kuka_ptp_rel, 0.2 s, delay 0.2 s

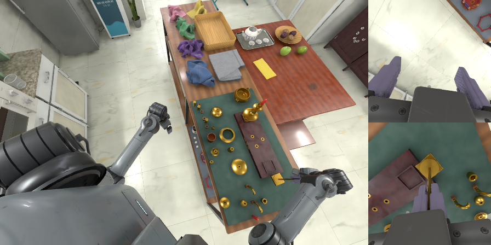R joints 33 5 8 55 21 -89 25, 596 -359 200, 0 0 -100, -82 -58 0, 8. L joints -17 -4 16 111 5 -94 -21, 317 338 165, 0 0 -100, 0 -100 0, 94. Torso joints 669. Base. Camera 199 40 977, 25 26 -93, 72 -70 0

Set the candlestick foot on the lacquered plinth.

R: PTP_REL {A1 2.69, A2 -1.71, A3 -1.07, A4 -4.42, A5 0.82, A6 1.97, A7 2.90}
R: GRIP(0.3)
L: PTP_REL {A1 -0.06, A2 -0.02, A3 0.01, A4 0.03, A5 0.00, A6 0.01, A7 -0.01}
